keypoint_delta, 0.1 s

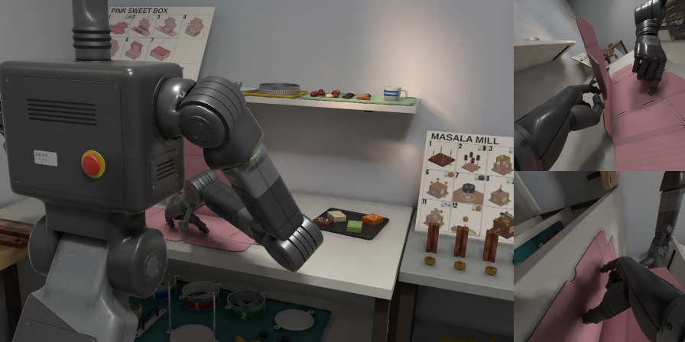R -180 522 1329, 23 78 59, -93 -1 38, 63, tips 15 -6 125, 16 100 125, 6 44 74, -10 40 66, -21 39 59. L -266 463 1492, 41 90 -16, -88 44 17, 0, tips 32 -78 94, 32 -111 121, 5 -40 64, -10 -37 59, -22 -38 54. Base. Camera 536, 0 26 97, 100 -2 0

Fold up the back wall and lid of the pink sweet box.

R501510499485502505512502492t512513501i504497501m500500500r500500499l500500499 L499505466469511511479512509t500500500i501500500m500500500r500500500l500500500 B500500500
